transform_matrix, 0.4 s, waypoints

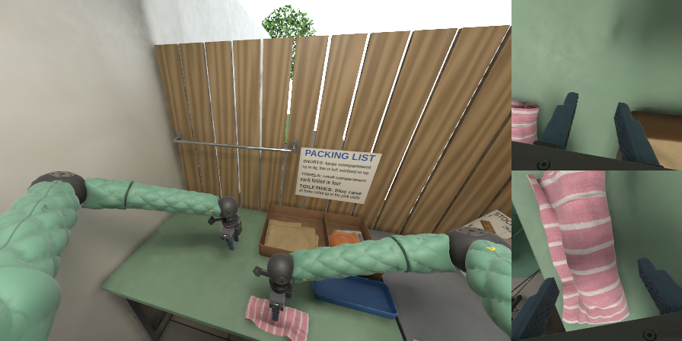R 507 33 83, 0 0 -100, 100 1 0, 85. L 659 258 162, 0 -7 -100, 99 -10 0, 40. Base. Camera 154 26 822, 86 22 -46, 25 -97 0
right matrix: -0.005 1.000 0.003 0.507 1.000 0.005 -0.003 0.033 -0.003 0.003 -1.000 0.083; gripper: 0.085
left matrix: 0.101 0.995 -0.004 0.659 0.992 -0.101 -0.073 0.258 -0.073 0.004 -0.997 0.162; gripper: 0.040
base: 0.000 0.000 0.000

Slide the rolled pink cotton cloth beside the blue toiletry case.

right matrix: 0.004 1.000 0.002 0.504 1.000 -0.004 -0.004 0.033 -0.004 0.002 -1.000 0.068
left matrix: 0.101 0.995 -0.004 0.659 0.992 -0.101 -0.073 0.258 -0.074 0.004 -0.997 0.162
